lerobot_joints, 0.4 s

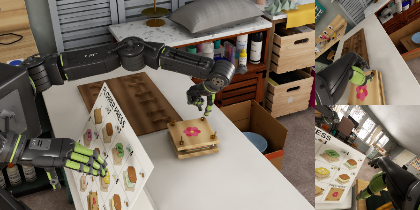R joints 139 58 -115 129 72 -43 57, 451 -118 267, 36 21 -91, 78 46 42, 96, tips 15 -12 123, 21 106 124, 4 107 125, -13 107 122, -28 105 102. L joints 102 36 -118 39 91 -116 146, 516 481 92, 1 2 -100, 86 -51 0, 9, tips 15 -30 125, 16 -64 125, 7 -44 74, -10 -40 66, -21 -39 59. Torso joints 305. Base. Camera 918 -630 870, -39 75 -54, 90 44 -4
{"right_j1.pos": 138.8, "right_j2.pos": 58.4, "right_j3.pos": -114.6, "right_j4.pos": 129.4, "right_j5.pos": 72.3, "right_j6.pos": -43.0, "right_j7.pos": 56.7, "right_grip.pos": 100, "right_thumb_x.pos": 15.0, "right_thumb_y.pos": -12.4, "right_thumb_z.pos": 122.8, "right_index_x.pos": 21.2, "right_index_y.pos": 105.9, "right_index_z.pos": 124.1, "right_middle_x.pos": 4.1, "right_middle_y.pos": 106.6, "right_middle_z.pos": 125.2, "right_ring_x.pos": -12.7, "right_ring_y.pos": 106.7, "right_ring_z.pos": 121.7, "right_little_x.pos": -28.0, "right_little_y.pos": 104.7, "right_little_z.pos": 101.9, "left_j1.pos": 101.8, "left_j2.pos": 36.0, "left_j3.pos": -117.8, "left_j4.pos": 39.2, "left_j5.pos": 91.2, "left_j6.pos": -115.7, "left_j7.pos": 145.7, "left_grip.pos": 10, "left_thumb_x.pos": 14.9, "left_thumb_y.pos": -29.6, "left_thumb_z.pos": 124.6, "left_index_x.pos": 16.2, "left_index_y.pos": -64.0, "left_index_z.pos": 125.3, "left_middle_x.pos": 6.6, "left_middle_y.pos": -43.8, "left_middle_z.pos": 74.2, "left_ring_x.pos": -9.7, "left_ring_y.pos": -39.9, "left_ring_z.pos": 65.6, "left_little_x.pos": -21.1, "left_little_y.pos": -39.3, "left_little_z.pos": 59.2, "t1.pos": 304.7, "forward.pos": 0.0, "left.pos": 0.0, "turn_left.pos": 0.0}

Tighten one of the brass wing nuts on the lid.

{"right_j1.pos": 138.8, "right_j2.pos": 58.4, "right_j3.pos": -114.6, "right_j4.pos": 129.4, "right_j5.pos": 72.3, "right_j6.pos": -43.0, "right_j7.pos": 56.7, "right_grip.pos": 100, "right_thumb_x.pos": 14.3, "right_thumb_y.pos": -12.2, "right_thumb_z.pos": 123.3, "right_index_x.pos": 21.2, "right_index_y.pos": 106.0, "right_index_z.pos": 124.4, "right_middle_x.pos": 4.1, "right_middle_y.pos": 106.4, "right_middle_z.pos": 125.2, "right_ring_x.pos": -13.0, "right_ring_y.pos": 106.6, "right_ring_z.pos": 121.8, "right_little_x.pos": -28.7, "right_little_y.pos": 105.1, "right_little_z.pos": 101.9, "left_j1.pos": 101.8, "left_j2.pos": 36.0, "left_j3.pos": -117.8, "left_j4.pos": 39.2, "left_j5.pos": 91.2, "left_j6.pos": -115.7, "left_j7.pos": 145.7, "left_grip.pos": 5, "left_thumb_x.pos": 15.8, "left_thumb_y.pos": -32.8, "left_thumb_z.pos": 124.5, "left_index_x.pos": 20.9, "left_index_y.pos": -61.2, "left_index_z.pos": 125.4, "left_middle_x.pos": 6.6, "left_middle_y.pos": -43.8, "left_middle_z.pos": 74.2, "left_ring_x.pos": -9.8, "left_ring_y.pos": -40.0, "left_ring_z.pos": 65.3, "left_little_x.pos": -20.9, "left_little_y.pos": -39.3, "left_little_z.pos": 60.1, "t1.pos": 304.7, "forward.pos": 0.0, "left.pos": 0.0, "turn_left.pos": 0.0}
